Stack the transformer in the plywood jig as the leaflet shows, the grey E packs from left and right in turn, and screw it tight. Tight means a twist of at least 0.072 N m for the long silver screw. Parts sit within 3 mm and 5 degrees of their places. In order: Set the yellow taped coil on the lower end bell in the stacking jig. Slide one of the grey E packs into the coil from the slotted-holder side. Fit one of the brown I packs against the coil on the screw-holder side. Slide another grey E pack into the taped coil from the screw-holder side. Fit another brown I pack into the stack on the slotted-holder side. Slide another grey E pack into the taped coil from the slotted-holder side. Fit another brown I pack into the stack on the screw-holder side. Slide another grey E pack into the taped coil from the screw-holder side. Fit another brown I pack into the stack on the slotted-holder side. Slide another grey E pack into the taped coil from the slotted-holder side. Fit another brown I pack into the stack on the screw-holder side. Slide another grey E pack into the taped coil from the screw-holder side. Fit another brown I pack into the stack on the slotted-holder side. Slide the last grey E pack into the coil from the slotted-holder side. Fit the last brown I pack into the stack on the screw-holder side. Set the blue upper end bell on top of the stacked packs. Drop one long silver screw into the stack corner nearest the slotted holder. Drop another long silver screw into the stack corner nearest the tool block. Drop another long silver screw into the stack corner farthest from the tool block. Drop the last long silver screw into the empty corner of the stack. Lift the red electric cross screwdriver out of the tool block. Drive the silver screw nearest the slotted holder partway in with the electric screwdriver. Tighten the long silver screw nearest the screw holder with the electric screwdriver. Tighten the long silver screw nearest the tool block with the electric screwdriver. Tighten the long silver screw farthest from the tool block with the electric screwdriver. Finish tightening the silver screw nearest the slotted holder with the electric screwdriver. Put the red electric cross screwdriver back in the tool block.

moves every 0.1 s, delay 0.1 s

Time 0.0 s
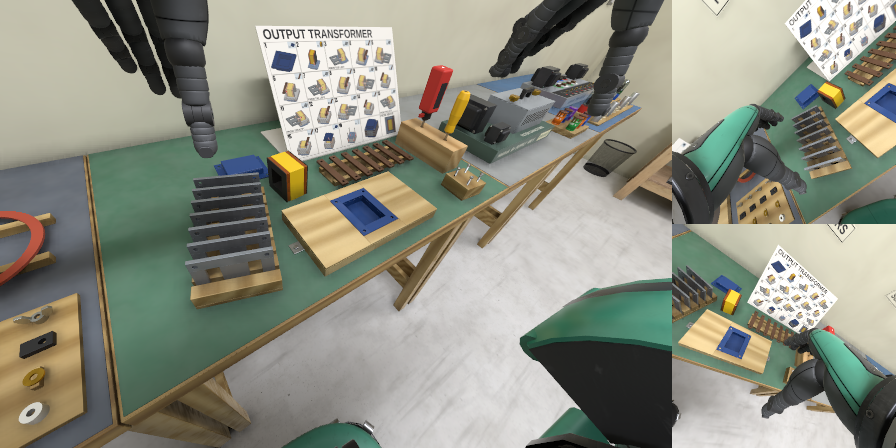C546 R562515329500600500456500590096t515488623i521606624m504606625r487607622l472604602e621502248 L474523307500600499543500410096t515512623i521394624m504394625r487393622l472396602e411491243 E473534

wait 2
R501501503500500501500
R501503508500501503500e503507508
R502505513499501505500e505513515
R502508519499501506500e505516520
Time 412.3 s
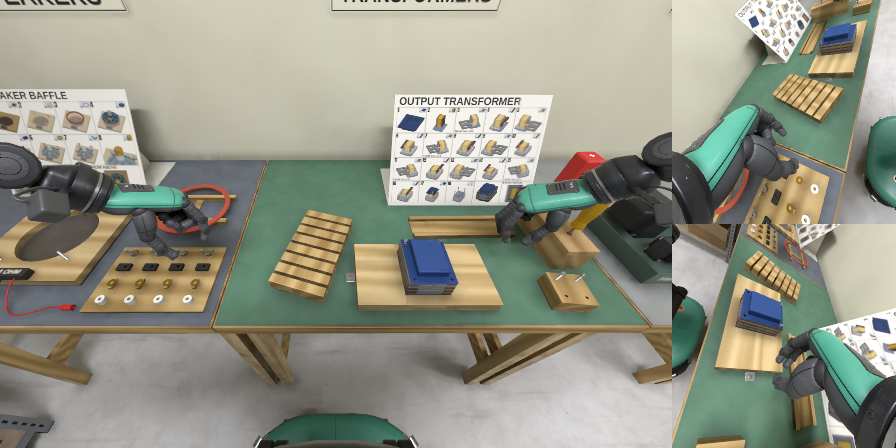C547 R598596330503600497406504535018t515530624i524564625m506563625r490540566l478539559e628538245 L436586322512598488429500429026t515482625i515425626m506457574r490460566l478461560e384570240 E500542

R548511487499485500500
R548513487500485500500
R546514488501486501500
R541513490502488501500
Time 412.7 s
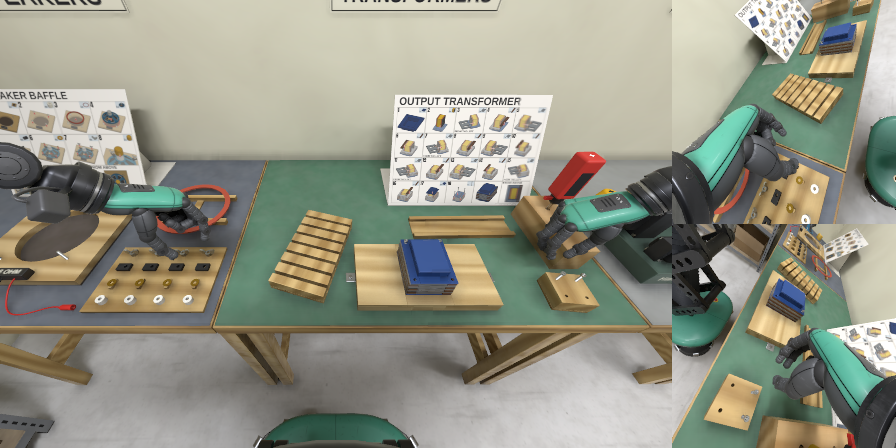C547 R619601325503600497401504514018t515530624i524564625m506563625r490540566l478539559e628540247 L436586322512598488429500429026t515482625i515425626m506457574r490460566l478461560e384570240 E500542

R534511492502490501500
R524508494501493501500
R514505497501496501500
R506502499500498500500
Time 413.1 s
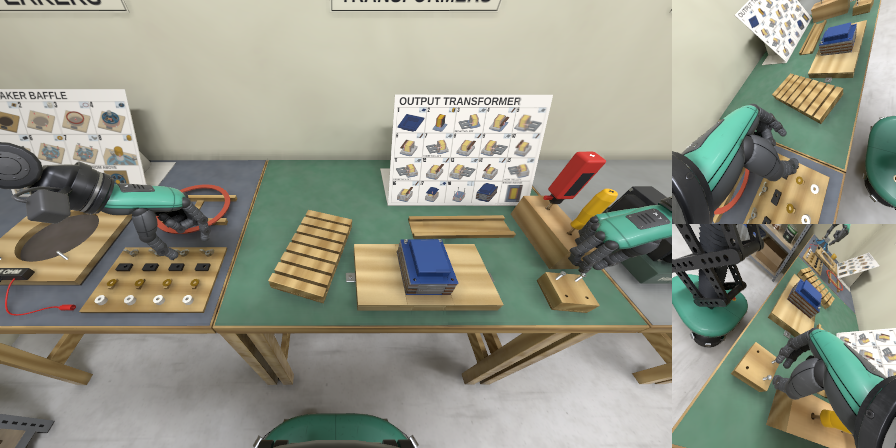C547 R631605321501600500400501501018t515530624i524564625m506563625r490540566l478539559e626543250 L436586322512598488429500429026t515482625i515425626m506457574r490460566l478461560e384570240 E500542

hold
R500500500e500496500
hold
hold
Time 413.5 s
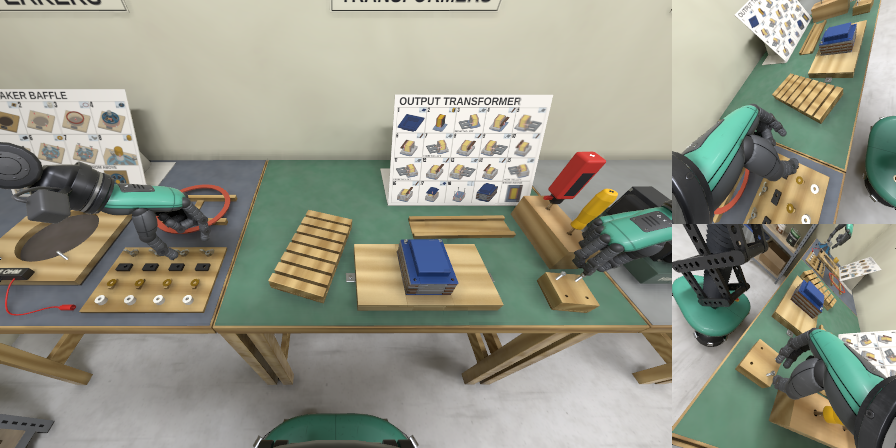C547 R633606321501600500400501500018t515530624i524564625m506563625r490540566l478539559e626542251 L436586322512598488429500429026t515482625i515425626m506457574r490460566l478461560e384570240 E500542

hold
hold
R500502500
R501504500
R501508500
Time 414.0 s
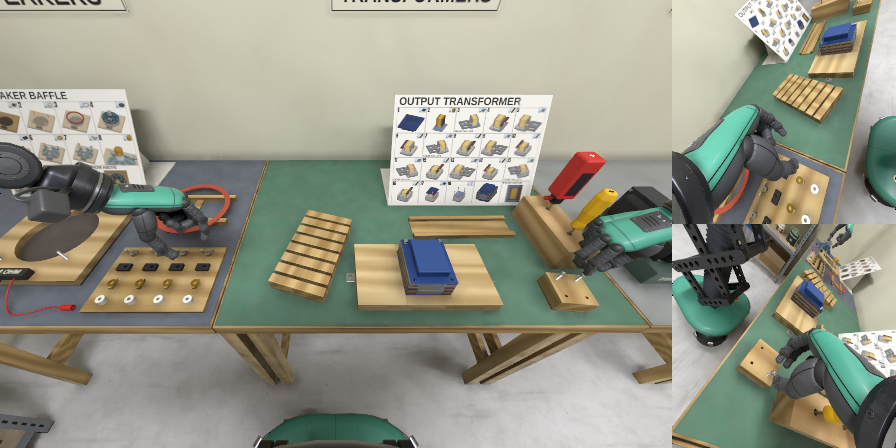C547 R633607321501600500400501500018t515530624i524564625m506563625r490540566l478539559e626542251 L436586322512598488429500429026t515482625i515425626m506457574r490460566l478461560e384570240 E500542

R501510500
R501510500
R500509501501500499500
R500506501
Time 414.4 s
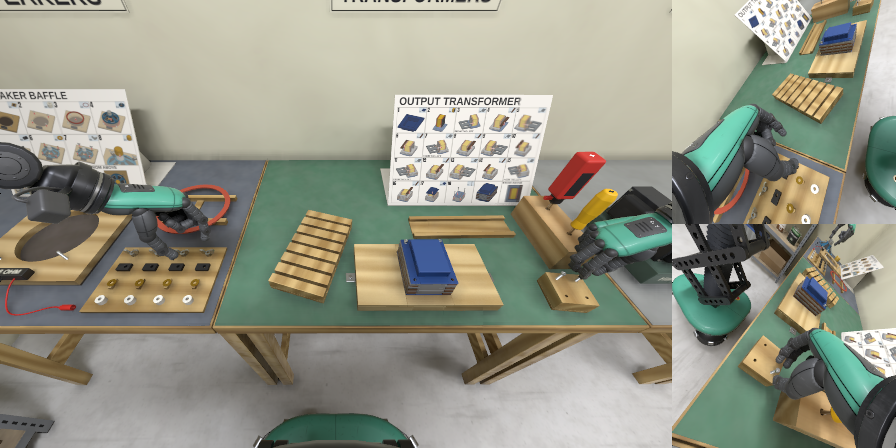C547 R633611321501600500400501500018t515530624i524564625m506563625r490540566l478539559e626544252 L436586322512598488429500429026t515482625i515425626m506457574r490460566l478461560e384570240 E500542

R500503500500500500500
hold
hold
hold
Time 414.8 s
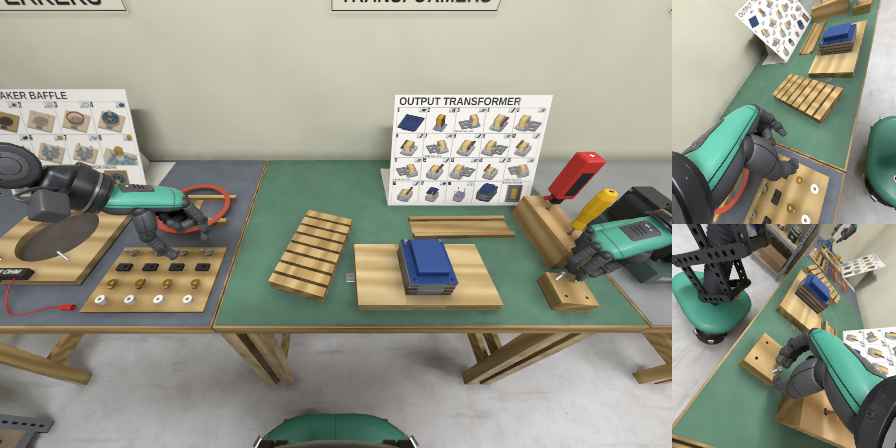C547 R633612322501600500400501500018t515530624i524564625m506563625r490540566l478539559e626544252 L436586322512598488429500429026t515482625i515425626m506457574r490460566l478461560e384570240 E500542

Rt500506500i500495500m500495500
hold
Ri500495500m500495500
Rt500505500i500495500m500495500
Rt500505500i500495500m500495500
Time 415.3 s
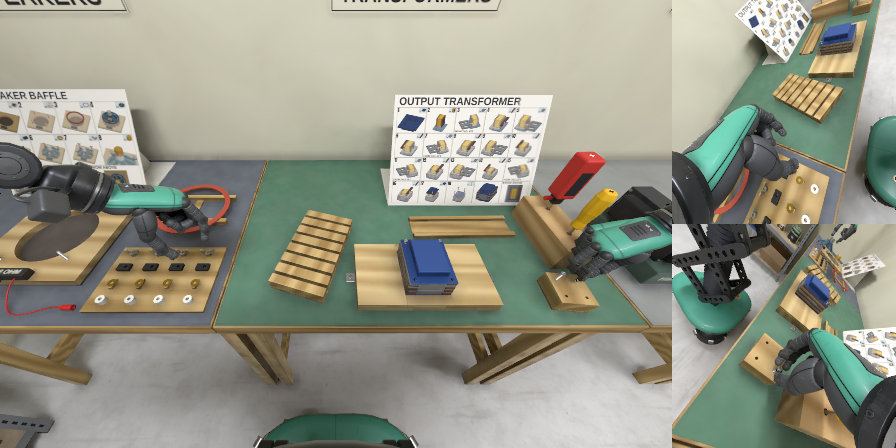C547 R633612322501600500400501500007t515536625i524558625m506558626r490540566l478539559e626544252 L436586322512598488429500429026t515482625i515425626m506457574r490460566l478461560e384570240 E500542

Rt500505500i500495500m500494500
Rt500501500i500494500m500495500
Rt500503499i499499499m500499499r500500499l501500499
Rr500501498
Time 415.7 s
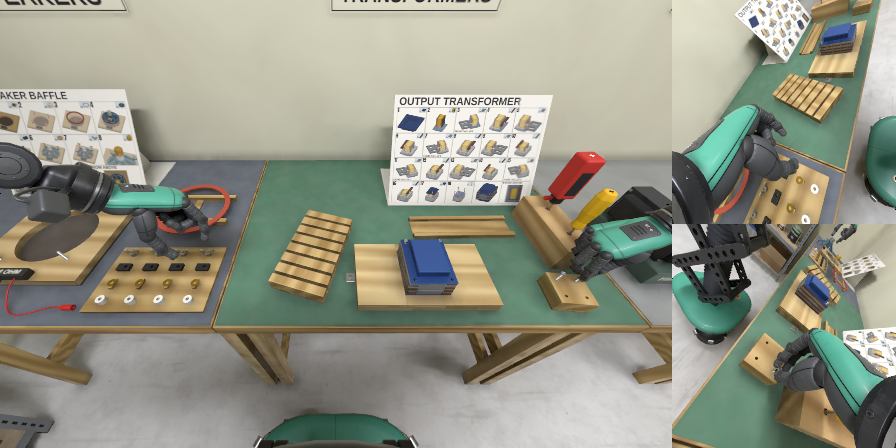C547 R633612322501600500400501500000t515538625i525554626m506553626r490540566l478539559e626544252 L436586322512598488429500429026t515482625i515425626m506457574r490460566l478461560e384570240 E500542

Rl500500498
Ri500499499r500500498
hold
hold
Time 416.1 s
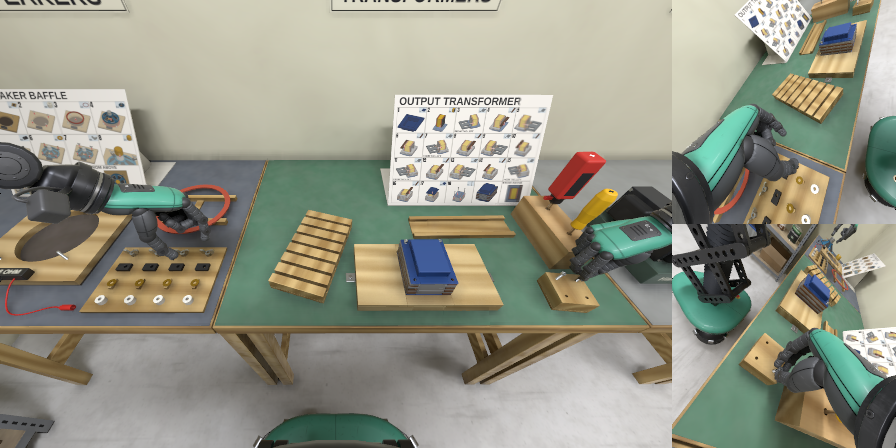C547 R633612321501600500400501500001t515539625i524555625m506555625r491540564l479540558e626544252 L436586322512598488429500429026t515482625i515425626m506457574r490460566l478461560e384570240 E500542

R500498500
R500496500
R500492500
R500488499
